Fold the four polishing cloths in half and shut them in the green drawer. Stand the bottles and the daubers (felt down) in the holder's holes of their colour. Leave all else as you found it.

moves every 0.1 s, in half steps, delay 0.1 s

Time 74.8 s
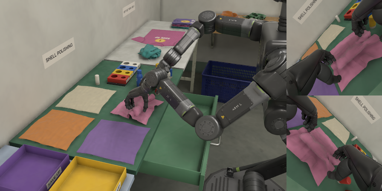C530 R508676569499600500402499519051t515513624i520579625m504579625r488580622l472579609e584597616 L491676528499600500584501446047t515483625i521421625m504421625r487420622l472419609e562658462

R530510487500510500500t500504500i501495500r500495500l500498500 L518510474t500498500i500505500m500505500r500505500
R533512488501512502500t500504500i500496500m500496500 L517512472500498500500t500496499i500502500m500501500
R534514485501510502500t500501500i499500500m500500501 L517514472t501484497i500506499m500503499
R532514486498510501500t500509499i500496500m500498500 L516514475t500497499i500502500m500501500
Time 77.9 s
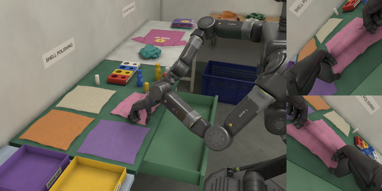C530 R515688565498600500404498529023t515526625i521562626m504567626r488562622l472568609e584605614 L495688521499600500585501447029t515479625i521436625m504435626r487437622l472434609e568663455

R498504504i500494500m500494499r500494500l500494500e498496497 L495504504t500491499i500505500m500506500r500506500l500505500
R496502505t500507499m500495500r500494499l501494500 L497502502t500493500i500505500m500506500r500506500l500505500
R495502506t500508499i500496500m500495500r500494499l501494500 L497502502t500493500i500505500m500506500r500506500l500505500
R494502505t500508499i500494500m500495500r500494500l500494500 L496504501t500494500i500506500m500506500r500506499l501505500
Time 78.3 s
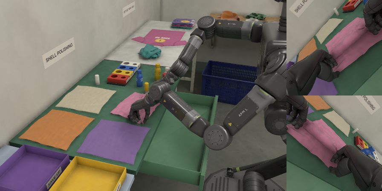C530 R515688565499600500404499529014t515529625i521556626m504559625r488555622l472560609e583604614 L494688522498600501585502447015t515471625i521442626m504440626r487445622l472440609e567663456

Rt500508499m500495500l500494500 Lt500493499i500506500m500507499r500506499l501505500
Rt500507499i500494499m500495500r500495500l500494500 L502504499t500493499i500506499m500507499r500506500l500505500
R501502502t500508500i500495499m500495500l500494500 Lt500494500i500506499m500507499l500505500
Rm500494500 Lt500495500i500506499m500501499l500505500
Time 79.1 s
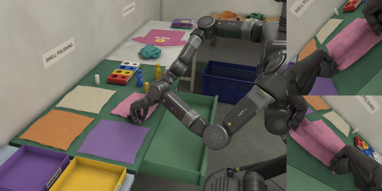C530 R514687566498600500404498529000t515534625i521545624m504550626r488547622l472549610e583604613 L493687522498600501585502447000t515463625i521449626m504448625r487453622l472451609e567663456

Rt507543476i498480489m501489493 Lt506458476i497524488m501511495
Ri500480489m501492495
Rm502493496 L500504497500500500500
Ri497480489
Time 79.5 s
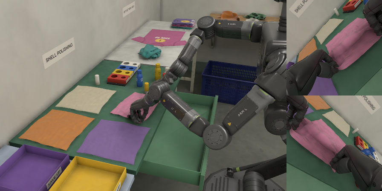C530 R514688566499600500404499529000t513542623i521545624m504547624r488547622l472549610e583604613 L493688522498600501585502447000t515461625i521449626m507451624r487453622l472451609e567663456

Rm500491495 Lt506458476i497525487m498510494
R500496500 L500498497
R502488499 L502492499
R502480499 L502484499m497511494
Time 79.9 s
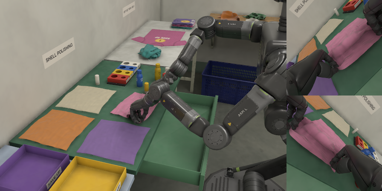C530 R514688566499600501404499530000t514542624i521546624m507548624r488547622l472549610e583603614 L493688522499600501585502447000t515461625i522449626m508450625r487453622l472451609e567663456

R502474499 L502476499
R503474500 L502472499
R503476500 L503472500m502511495
R503478500i497481489m497491495r500502500 L501476502
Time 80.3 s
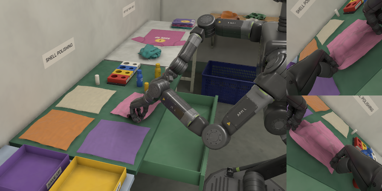C530 R514683566499600501404498529000t514542624i521546624m507548624r488547622l472549610e584601614 L493684522498600501585502447000t515460624i522449626m503453624r487453622l472451609e566661456

R501476502i498483490r500504500l500503500 L500478500t506459476
R501480502t506532483i498485492m499493496 L500480500t506458476
Rt504509497i499497498m502498499
R503496498t504508496i500496498
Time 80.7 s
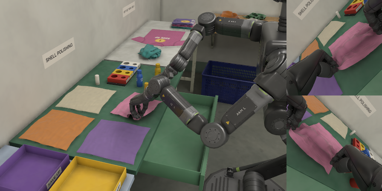C530 R514680566498600501404498530000t512548621i521547624m502550625r488550621l472552609e584599615 L493680522499600501585502447000t515459624i522449626m502454624r487453622l472451609e565660456

Rt503507497i501496499m501497499 L503498500i496527486
Rt503506497i501495499m500497499
Rt501501498i500498499m500499499l500501500
R504498499t501493500i500506501m500506500r499507501l499507501 L504492499
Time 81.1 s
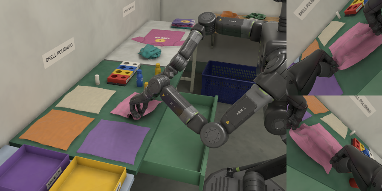C530 R514680566499600501404498530000t513546622i523548625m503550625r488551622l472552610e584599615 L493680522499600501585502447000t515459625i522448626m502453624r487453622l472451609e565661456

R506496498t500479502i501522504m499520503r500515501l499519501 L506484498
R509496496t501470502i502533503m498527502r500526501l500523500 L508476497
R510496493t501474501i502527501m501518499r501518499l501520499 L510470497
R513496490i499517499m501513498l501512499 L514468495
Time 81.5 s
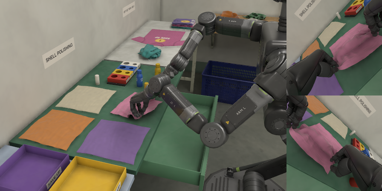C530 R515679565499600501404499529033t513522624i524570629m502572627r487571623l471573610e584598615 L494677521498600501585502447000t515459625i522448626m502453624r487453622l472451609e564660455

R513494490t501495500i498507498m502506499r500506499l501506499 L514464495
R516494491i498502498 L514464495
R514494492 L514462495
R514496492 L512466496
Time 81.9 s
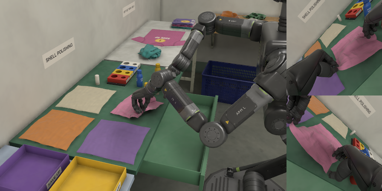C530 R518679563499600501404499529052t514513624i522580626m504580626r488579622l472581609e584598615 L496671520498600501585502447000t515459625i522448626m502453624r487453622l472451609e563659455

R512496493t501501501i499500500m500499500 L511470494
R508496494 L508476497
R506496495 L508482497
L504488499
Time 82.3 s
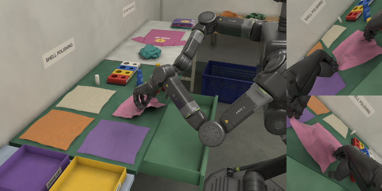C530 R519678562499600501404498530050t515514625i521580626m504579626r488580621l472581609e584598615 L498665519498600501585502447000t515459625i522448626m502453624r487453622l472451609e562658455

hold
hold
hold
L507498500
L514498499
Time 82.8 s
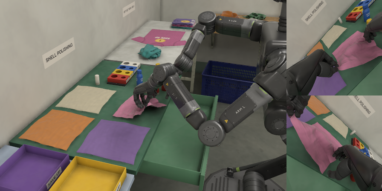C530 R519678562499600501404499530050t515514625i521580626m504579626r488580622l472581609e584598615 L498665519499600501585502447000t515459625i522448626m502453624r487453622l472451609e562657454

L522500496
L526500495
L531498494
L532498496
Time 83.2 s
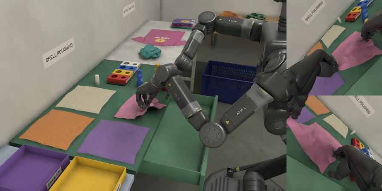C530 R519678562499600501404499529050t515514625i521580626m504579626r488580622l472581609e584598615 L502665518498600501585502447000t515459625i522448626m502453624r487453622l472451609e564659453

L531498494
L526498495
L522498496
L516498498
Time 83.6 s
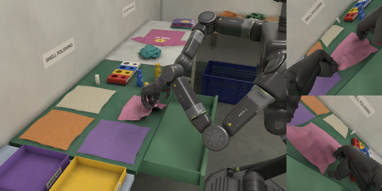C530 R519678562499600501404499529050t515514625i521580626m504579626r488580621l472581609e584598615 L507665517498600501585502447000t515459625i522448626m502453624r487453622l472451609e566661451

hold
hold
L503498500
hold
hold
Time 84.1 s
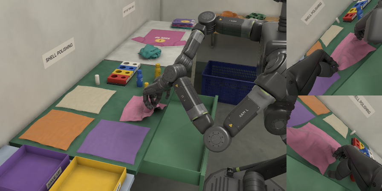C530 R519678562499600501404499530050t515514625i521580626m504579626r488580621l472581609e584598615 L509665517499600501585502447000t515459625i522448626m502453624r487453622l472451609e566661451

R506500498501500504500
R508502494502500509500
R513508490505500514500
R514510489506498518500
R518512484506498521500
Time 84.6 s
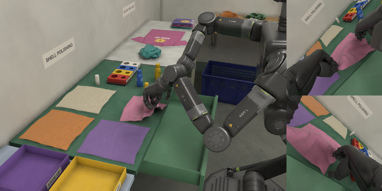C530 R521680560492600503405492529050t515514625i521580626m504579626r488580621l472581609e583600614 L509665517499600501585502447000t515459625i522448626m502453624r487453622l472451609e566661451

R518512484507500522500
R520512483507500522500
R520514483507498522500
R518516487506498521500
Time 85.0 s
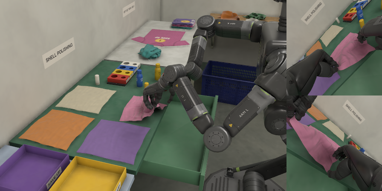C530 R523682557478597507407477528050t515514625i521580626m504579626r488580622l472581609e582605612 L509665517499600501585502447000t515459625i522448626m502453624r487453622l472451609e566661451

R515520486504498519500
R511522492502500513500e494518485
R506526495e491510482
R503522500e492500483
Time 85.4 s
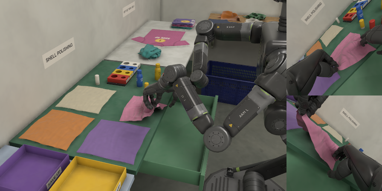C530 R525686555467594509410466526050t515514625i521580626m504579626r488580621l472581609e581609609 L508665517499600501585502447000t515459625i522448626m502453624r487453622l472451609e566661451

R501516502e494500489
R503506500
hold
hold
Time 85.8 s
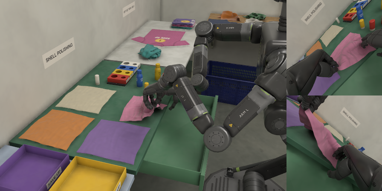C530 R525689555467594509410466526050t515514625i521580626m504579626r488580621l472581609e580609608 L509665517499600501585502447000t515459625i522448626m502453624r487453622l472451609e566661451

hold
R501500502
R501504502
R501508502e497498492
R502506499e494496489
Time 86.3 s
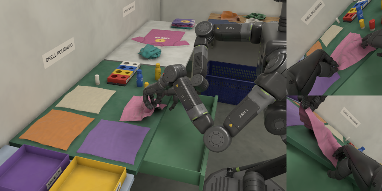C530 R525690555467594509410466526050t515514625i521580626m504579626r488580622l472581609e580609607 L509665517499600501585502447000t515459625i522448626m502453624r487453622l472451609e566661451

R502502499
hold
Rm501500500
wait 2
R506500498
R510500497
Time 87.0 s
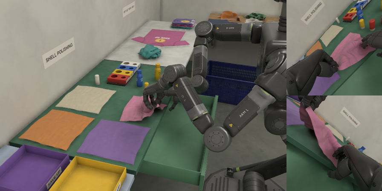C530 R525691555467594510410465526050t515514625i521580626m504579625r488580622l472581609e580608606 L509665517499600501585502447000t515459625i522448626m502453624r487453622l472451609e566661451

R514500495
R515500496
R516500495e498494497
R515500496m500496499
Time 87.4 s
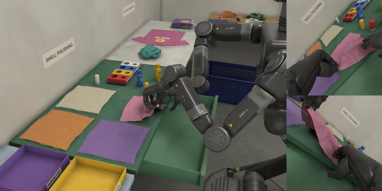C530 R527691555467594509410465526052t515514625i521580626m504582626r488580622l472581609e580608606 L508665517499600501585502447000t515459625i522448626m502453624r487453622l472451609e566661451

R515500496
R515500496i500499499m500495499
R515500496i500498499
R515500496m500495499
